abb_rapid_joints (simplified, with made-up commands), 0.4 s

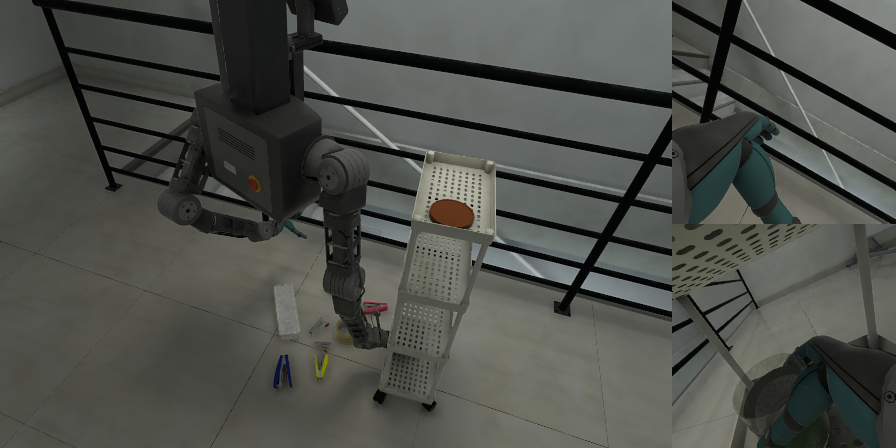R joints -12 11 -14 33 62 47 55, 276 -413 142, 83 8 -55, 9 -100 -1, 92, tips 15 -9 124, 21 99 125, 4 98 125, -12 95 122. L joints -49 -8 -7 100 27 19 38, 274 148 335, 71 -50 -50, -57 -82 0, 96, tips 15 24 116, 21 -118 117, 4 -119 117, -13 -120 114. Torso joints 23. Base. Camera -630 -813 1491, 57 49 -66, 68 -74 3
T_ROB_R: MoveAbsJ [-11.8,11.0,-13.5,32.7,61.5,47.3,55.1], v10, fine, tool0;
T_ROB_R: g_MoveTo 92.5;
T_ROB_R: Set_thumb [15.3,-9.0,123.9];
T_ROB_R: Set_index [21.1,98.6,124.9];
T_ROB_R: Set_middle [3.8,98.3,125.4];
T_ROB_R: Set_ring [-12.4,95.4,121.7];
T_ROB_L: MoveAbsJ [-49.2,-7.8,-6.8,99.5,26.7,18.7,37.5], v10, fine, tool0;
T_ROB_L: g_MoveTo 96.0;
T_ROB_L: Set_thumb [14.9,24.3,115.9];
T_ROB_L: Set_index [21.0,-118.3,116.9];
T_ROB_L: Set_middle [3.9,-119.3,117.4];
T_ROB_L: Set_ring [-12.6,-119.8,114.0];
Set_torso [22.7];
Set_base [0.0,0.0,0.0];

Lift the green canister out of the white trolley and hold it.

T_ROB_R: MoveAbsJ [-16.1,11.8,-11.4,40.6,63.1,45.0,51.1], v80, fine, tool0;
T_ROB_R: g_MoveTo 77.2;
T_ROB_R: Set_thumb [15.0,19.9,127.6];
T_ROB_R: Set_index [20.8,80.7,127.0];
T_ROB_R: Set_middle [4.1,86.2,125.2];
T_ROB_R: Set_ring [-11.9,92.8,121.8];
T_ROB_L: MoveAbsJ [-49.3,-7.8,-6.8,99.5,26.7,18.7,37.5], v10, fine, tool0;
T_ROB_L: Set_thumb [14.8,24.5,115.8];
T_ROB_L: Set_index [20.9,-118.4,116.8];
